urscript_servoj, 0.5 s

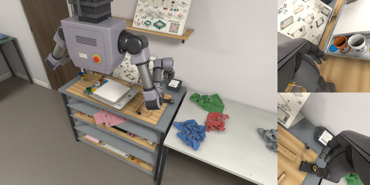R joints -13 22 131 16 -84 15, 381 -329 252, -9 1 -100, 100 0 -9, 21, tips 15 29 124, 22 65 125, 5 65 125, -11 40 66, -27 38 59. L joints -4 41 87 74 -64 -64, 407 435 115, 1 -1 -100, -61 80 -1, 57, tips 15 -11 125, 24 -83 126, 5 -83 126, -11 -40 66, -27 -37 59. Torso joints 737. Base. Camera -763 -566 1019, 73 30 -61, 39 -92 2
servoj([-0.2285, 0.3896, 2.2872, 0.2791, -1.4676, 0.2544]) # right
rq_move(198) # right
set_thumb([0.015, 0.029, 0.124]) # right
set_index([0.022, 0.065, 0.125]) # right
set_middle([0.005, 0.065, 0.125]) # right
set_ring([-0.011, 0.040, 0.066]) # right
set_little([-0.027, 0.038, 0.059]) # right
servoj([-0.0628, 0.7094, 1.5202, 1.2988, -1.1193, -1.1214]) # left
rq_move(103) # left
set_thumb([0.015, -0.011, 0.125]) # left
set_index([0.024, -0.083, 0.126]) # left
set_middle([0.005, -0.083, 0.126]) # left
set_ring([-0.011, -0.040, 0.066]) # left
set_little([-0.027, -0.037, 0.059]) # left
set_torso([0.737])
set_base([0.000, 0.000, 0.0000])

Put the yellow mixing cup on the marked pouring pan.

servoj([-0.2282, 0.3892, 2.2873, 0.2773, -1.4686, 0.2533]) # right
rq_move(199) # right
set_thumb([0.015, 0.028, 0.124]) # right
set_index([0.022, 0.066, 0.125]) # right
set_middle([0.005, 0.066, 0.125]) # right
set_ring([-0.012, 0.040, 0.066]) # right
servoj([-0.0776, 0.8654, 1.3676, 1.4411, -0.9464, -1.0117]) # left
set_thumb([0.015, -0.010, 0.125]) # left
set_index([0.024, -0.082, 0.126]) # left
set_ring([-0.012, -0.040, 0.066]) # left
